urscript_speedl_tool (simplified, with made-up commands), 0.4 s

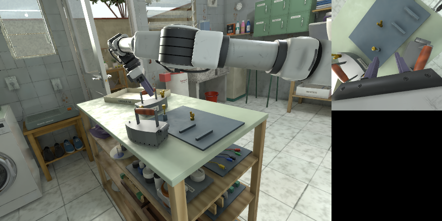R -87 181 736, 42 90 10, 8 7 -99, 44. Base. Camera 365, -4 35 93, 99 11 0

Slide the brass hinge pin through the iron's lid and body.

speedl(in_tool([-0.015, -0.113, 0.120, 0.21, 0.59, -0.64]), a=5)
rq_move(152)
set_base([0.000, 0.000, 0.000])
